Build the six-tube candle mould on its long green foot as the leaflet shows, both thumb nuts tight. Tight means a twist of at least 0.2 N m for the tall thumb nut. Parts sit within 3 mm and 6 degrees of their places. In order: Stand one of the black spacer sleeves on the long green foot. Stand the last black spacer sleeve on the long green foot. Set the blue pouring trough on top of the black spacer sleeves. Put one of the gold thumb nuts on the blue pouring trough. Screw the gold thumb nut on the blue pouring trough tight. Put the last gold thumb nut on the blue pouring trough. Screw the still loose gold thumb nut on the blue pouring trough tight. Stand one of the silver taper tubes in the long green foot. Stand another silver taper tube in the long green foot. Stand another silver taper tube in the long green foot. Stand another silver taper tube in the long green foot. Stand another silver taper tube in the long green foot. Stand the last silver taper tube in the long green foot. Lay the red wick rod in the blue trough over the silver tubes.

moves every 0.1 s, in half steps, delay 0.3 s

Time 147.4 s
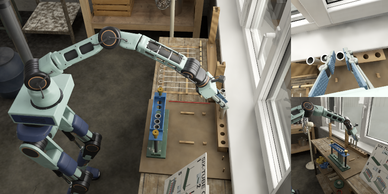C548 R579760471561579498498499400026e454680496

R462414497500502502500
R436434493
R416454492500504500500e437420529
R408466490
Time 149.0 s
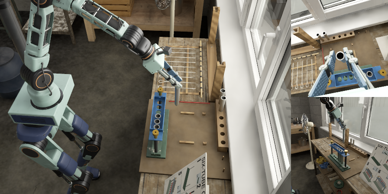C548 R517716464561579494491499400026e394628494

R462512495500502502500
R472520497500502502500e486496494
R486520498e498500510
hold
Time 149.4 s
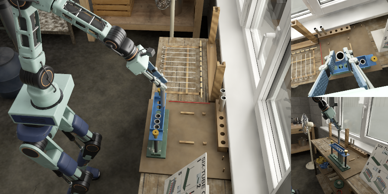C548 R504717462561579493490499401026e383625485

hold
R500502500
R500516502
R500534504500500498500e516502514
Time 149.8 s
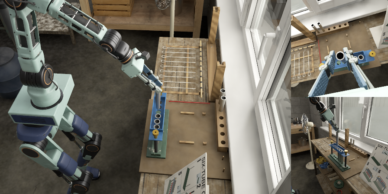C548 R501720462560580493489499401026e383625487

R502552504e530506519
R502564504e538508511
R500570500e544508501
R498570498498500500500e546508495
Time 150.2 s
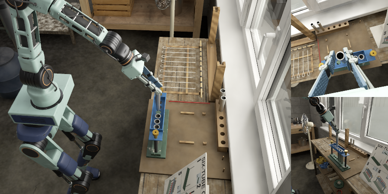C548 R501725463561579493489499401026e387625489

R498558498e538508489
R498548498e532508483
R500542500e530508487
R498546500e536512507
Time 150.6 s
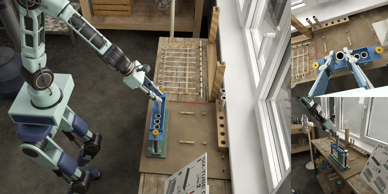C548 R501740463561579492489499401026e396627488

R498548500e543518529
R500540500
R500530498
R500520498500502500514
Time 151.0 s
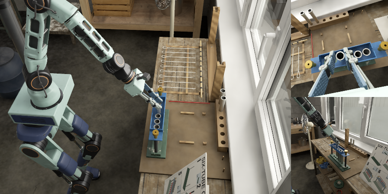C548 R501751463561579493489500401026e404630490

R500508498500502500508
hold
hold
hold
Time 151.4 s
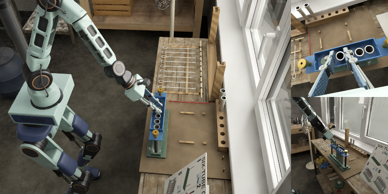C548 R501757463561579493489499401029e409633494

hold
hold
R500480500
R500460502
R508456502
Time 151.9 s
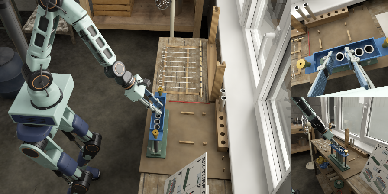C548 R501756463561579492489499401034e409633495

R520464506500498500500
R528468507
R526470508500498500500
R546484515
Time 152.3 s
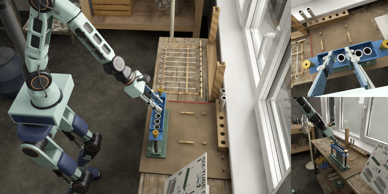C548 R503749463561579492489499401034e402629486

R578504523500496502500
R599514526500494500500
R601516530500494500500
R599514530500494498500
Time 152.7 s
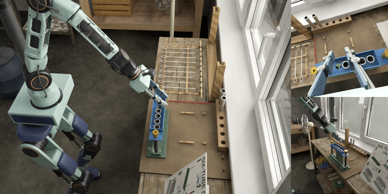C548 R512744466561579493490499400034e408632492

R601514530500494498500
R601514528502494498500
R599514530502494498500
R601514530500494498500
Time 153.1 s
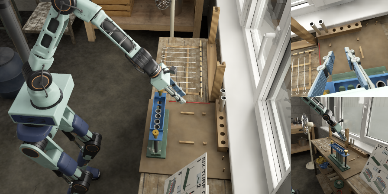C548 R534748472560580496495499400034e425644501

R601514528500494498500
R597514526502494498500
R588514524502494496500
R570510519500496496500
